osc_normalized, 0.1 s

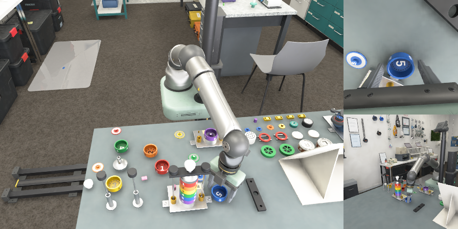R -21 696 24, 11 9 -99, -64 77 0, 71. Camera 188 1133 789, -7 -74 -66, -100 10 0

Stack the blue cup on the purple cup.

[0.000, 0.000, 0.000, 0.000, 0.000, 0.000, 0.43]
